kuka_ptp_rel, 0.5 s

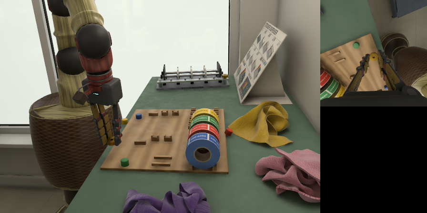R joints 53 7 30 93 4 58 -132, 346 -395 68, -3 15 -99, -97 24 7, 27. Torso joints 91. Camera 690 -1101 450, -25 90 -36, 97 24 -7

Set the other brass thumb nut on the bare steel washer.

PTP_REL {A1 -9.50, A2 -13.00, A3 2.47, A4 13.36, A5 0.23, A6 -4.78, A7 0.78}
GRIP(0.2)
